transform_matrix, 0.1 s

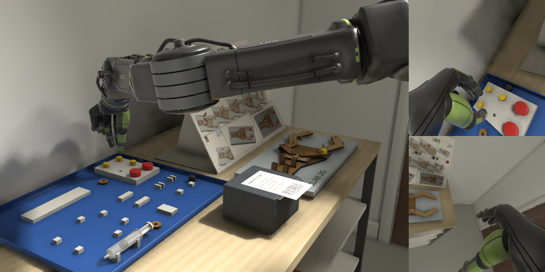R 380 -138 362, 0 0 -100, 100 0 0, 96, tips 15 -12 123, 21 106 124, 4 106 125, -13 107 122, -28 104 102. L 545 578 79, 5 0 -100, -98 -18 -5, 24, tips 15 -27 124, 23 -66 125, 6 -67 125, -10 -40 66, -21 -39 60. Base. Camera -465 675 450, 90 -28 -33, -29 -96 0
right matrix: 0.000 1.000 -0.001 0.380 1.000 0.000 -0.002 -0.138 -0.002 -0.001 -1.000 0.362; gripper: 0.096; thumb: 0.015 -0.012 0.123; index: 0.021 0.106 0.124; middle: 0.004 0.106 0.125; ring: -0.013 0.107 0.122; little: -0.028 0.104 0.102
left matrix: 0.178 -0.983 0.050 0.545 -0.984 -0.178 0.003 0.578 0.006 -0.050 -0.999 0.079; gripper: 0.024; thumb: 0.015 -0.027 0.124; index: 0.023 -0.066 0.125; middle: 0.006 -0.067 0.125; ring: -0.010 -0.040 0.066; little: -0.021 -0.039 0.060
base: 0.000 0.000 0.000

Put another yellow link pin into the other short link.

right matrix: 0.000 1.000 -0.001 0.381 1.000 0.000 -0.001 -0.138 -0.001 -0.001 -1.000 0.362
left matrix: 0.193 -0.979 0.057 0.560 -0.981 -0.193 0.014 0.602 -0.003 -0.058 -0.998 0.066; gripper: 0.025; middle: 0.006 -0.066 0.125
